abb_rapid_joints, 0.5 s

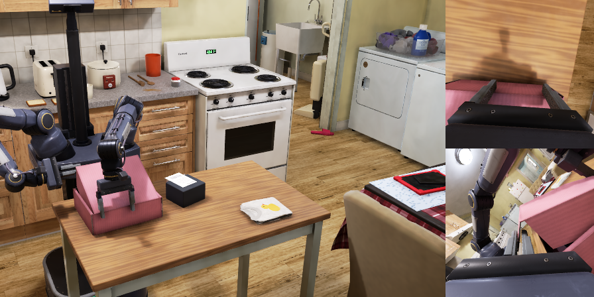R joints 50 52 37 100 -142 -70 94, 440 -132 162, -2 100 0, 68 2 -73, 9. L joints -22 78 11 31 -36 72 35, 676 -61 82, 21 0 -98, 2 -100 1, 99. Torso joints 538. Base. Camera 2121 -494 943, -79 47 -38, 50 87 3
T_ROB_R: MoveAbsJ [50.0,52.0,36.8,99.9,-142.0,-70.3,93.5], vmax, fine, tool0;
T_ROB_R: g_MoveTo 8.8;
T_ROB_L: MoveAbsJ [-22.3,78.4,11.1,30.5,-35.9,71.6,35.3], vmax, fine, tool0;
T_ROB_L: g_MoveTo 98.7;
Set_torso [537.5];
Set_base [0.0,0.0,0.0];

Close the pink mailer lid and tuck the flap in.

T_ROB_R: MoveAbsJ [50.3,49.7,36.4,102.0,-140.8,-66.5,93.2], vmax, fine, tool0;
T_ROB_R: g_MoveTo 12.8;
T_ROB_L: MoveAbsJ [-22.3,78.4,11.2,30.6,-35.9,71.7,35.1], vmax, fine, tool0;
T_ROB_L: g_MoveTo 98.8;
